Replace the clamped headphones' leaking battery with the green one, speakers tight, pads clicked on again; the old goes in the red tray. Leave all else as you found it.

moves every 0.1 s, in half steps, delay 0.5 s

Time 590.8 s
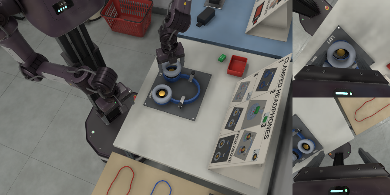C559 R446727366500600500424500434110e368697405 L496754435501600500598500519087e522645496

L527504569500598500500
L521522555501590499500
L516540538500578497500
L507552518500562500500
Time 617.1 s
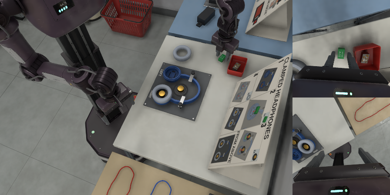C559 R446727366500600500424500434110e368697405 L555768453500600500575500434038e521648497

L497498500
hold
hold
hold
hold
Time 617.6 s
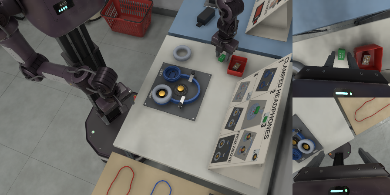C559 R446727366500600500424500434110e368697405 L555768453500600500575500434038e521649497

hold
hold
L497498500500500500493
L497498500500500500504
hold
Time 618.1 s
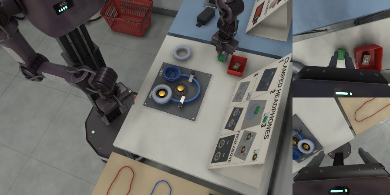C559 R446727366500600500424500434110e368697405 L555769453500600500575500434021e521649497

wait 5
L497476500
L497450500
L494434500500504500500
L484432499500514500500
L469450492500538500500
L450474485500564500500
L432490478500586500500
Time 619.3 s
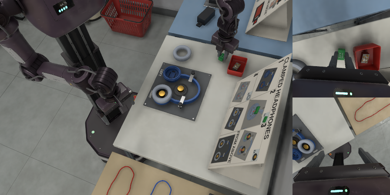C559 R446727366500600500424500434110e368697405 L555762453500600500575500434021e521646499

L422496473500602500500
L418500472500608500500
L418498472500608500500
L416498473500608500500
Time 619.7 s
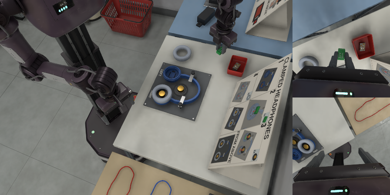C559 R446727366500600500424500434110e368697405 L547753450500600500546500411021e521640504

L418498475500610500500
L418500475500610500500e507508479
L418500472500608500500
L418498472500608500500
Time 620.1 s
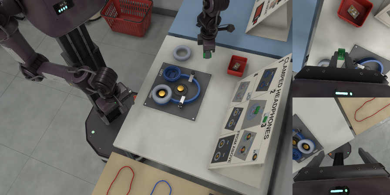C559 R446727366500600500424500434110e368697405 L529753444500600500466500406021e520640505

L418498475500606500500
L426502478500596500500
L438508480500582500500
L459518487500556500500
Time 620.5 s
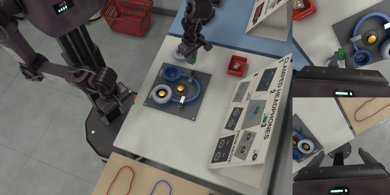C559 R446727366500600500424500434110e368697405 L514753439500600500411500454021e522642501

L477526494500528500500
L490520499500510500500
L497506500500502500500
hold
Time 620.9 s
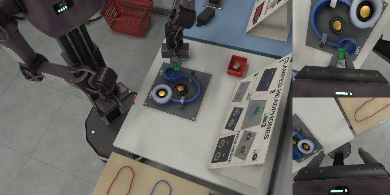C559 R446727366500600500424500434110e368697404 L498754434500600500403500525021e522647494

L497498500500500500500
L497500500
L497514500
L496528501
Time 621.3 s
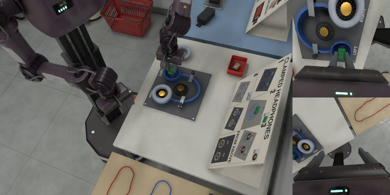C559 R446727366500600500424500434110e368697404 L496758433500600500407500538021e522649492

L497530500
L499524501
L497518500
L497512500
L497506500
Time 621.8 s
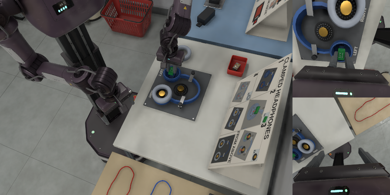C559 R446727366500600500424500434110e368697404 L495761433500600500407500538021e522651491

hold
hold
L497498500
hold
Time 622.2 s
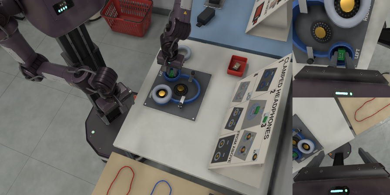C559 R446727366500600500424500434110e368697404 L495766433500600500407500538021e521653490

hold
hold
L499498501500500500510
L499498501500500500508
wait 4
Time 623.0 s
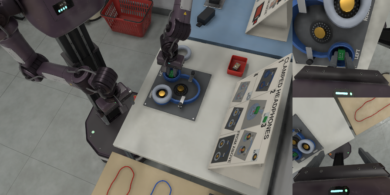C559 R446727366500600500424500434110e368697404 L495766433500600500407500538021e521653490

hold
hold
L497500500
L497498500
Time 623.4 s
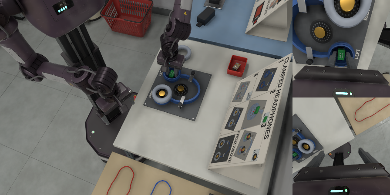C559 R446727366500600500424500434110e368697405 L495766433500600500407500538029e521653490

L497482500
L497464500
L497458497500490500500
L500460492500474500513
L506472486500448500500
L507488479500422500500
L507498473500408500500
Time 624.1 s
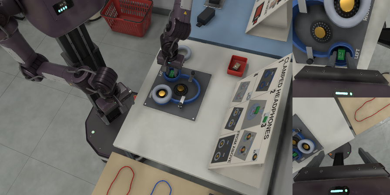C559 R446727366500600500424500434110e368697404 L496763433500600500407500538029e522651491

L510498470501402499500
L511498472501398499500
L511498472500396500500
L508500472500398500500
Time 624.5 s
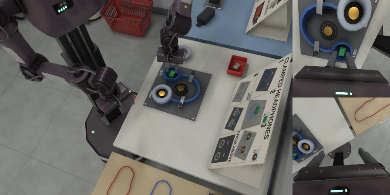C559 R446727366500600500424500434110e368697404 L497757431500600499400500509029e522651491

L510500473500398500500
L510500473500398500500e494516480
L510498470499400499500e496516479
L508498472500404497500e494518480
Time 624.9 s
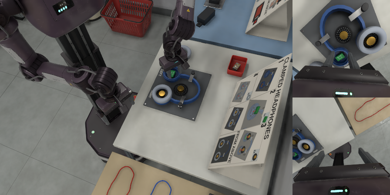C559 R446727366500600500424500434110e368697404 L499756424500600500422500438042e521655488

L507500476500410500500
L507500482500430500500
L504498487500452500500
L501498493500474500500
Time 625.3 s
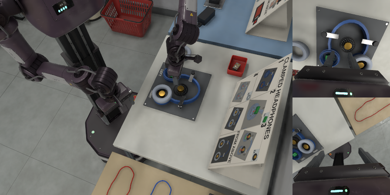C559 R446727366500600500424500434110e368697404 L502757418500600500489500401042e519659484

hold
hold
L496508501
L494518503
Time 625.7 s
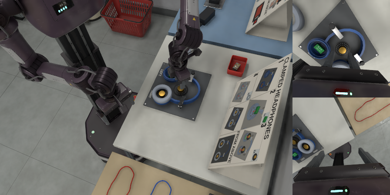C559 R446727366500600500424500434110e368697405 L504757413500600500547500412042e518662482

L496526501
L497530500
L499528501
L499524501
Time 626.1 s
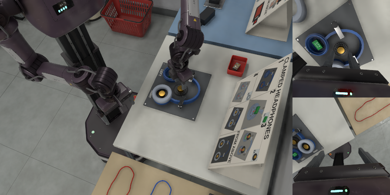C559 R446727366500600500424500434110e368697405 L504758412500600500553500415042e517663481

L496516501
L496510501
hold
hold
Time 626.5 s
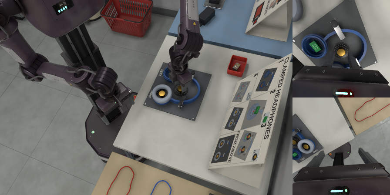C559 R446727366500600500424500434110e368697404 L504763412500600500553500415042e516665480

L497498500500500500460
L497500500500500500460
L499500499500500500460
hold
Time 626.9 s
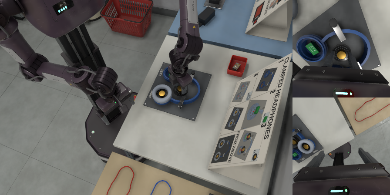C559 R446727366500600500424500434110e368697405 L504767413500600500553500415042e515666480

hold
hold
hold
L499498501500500497465
hold
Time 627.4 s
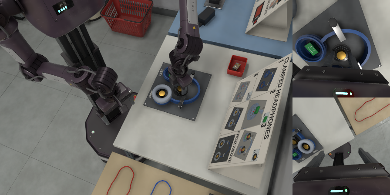C559 R446727366500600500424500434110e368697404 L504767412500600500553500415042e515666480

L496498501500500500500
hold
hold
hold
